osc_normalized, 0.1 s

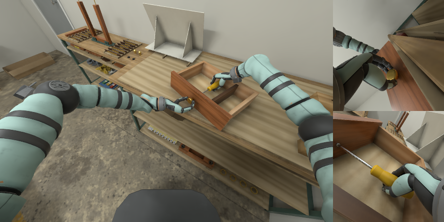R 642 -255 39, -13 18 -97, 83 56 0, 0, tips 12 34 103, 16 44 103, 4 41 103. L 536 -108 62, 58 -81 0, 81 58 -4, 24, tips 10 -21 104, 20 -58 105, 5 -57 105. Base. Head 0 42. Camera 173 -2 464, 60 0 -80, 0 -100 0

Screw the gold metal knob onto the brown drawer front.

[0.000, 0.000, 0.000, 0.000, 0.000, 0.000, 1.00, 0.000, 0.000, 0.000, 0.000, 0.000, 0.000, 0.000, 0.000, 0.000, 0.001, 0.002, -0.003, 0.178, -0.246, -0.002, 0.78, 0.000, 0.011, 0.004, 0.000, 0.000, 0.000, 0.000, 0.000, 0.000, 0.000, 0.000, 0.000, 0.000, 0.000]
